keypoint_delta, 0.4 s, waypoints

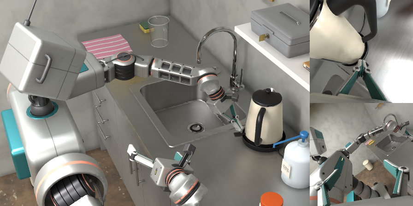R -52 971 1119, -35 24 91, 87 43 23, 144. L 284 1275 1607, 49 87 -7, -70 35 -62, 0. Camera 1354, -3 58 82, 100 5 0

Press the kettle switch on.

R500500500496498499504502501 L501522499496502498502499504
